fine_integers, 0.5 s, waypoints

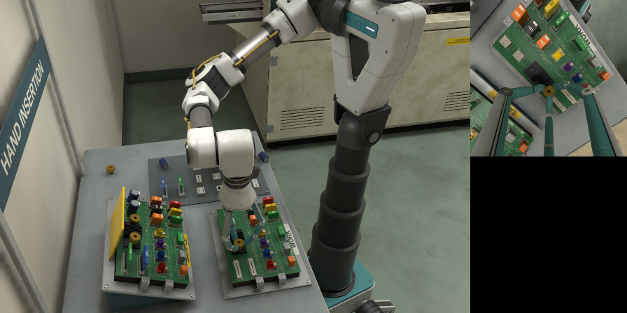R 433 107 66, -2 0 -100, -4 100 0, 20, tips 0 -16 201, 16 7 201, -13 9 201. Base. Camera 758 748 892, -35 -71 -61, -89 45 -1
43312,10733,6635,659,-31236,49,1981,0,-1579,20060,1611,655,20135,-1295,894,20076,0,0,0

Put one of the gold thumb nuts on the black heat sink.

43415,10860,6998,685,-31241,28,2237,0,-1787,20084,1768,748,20150,-1344,937,20078,9,-5,-2
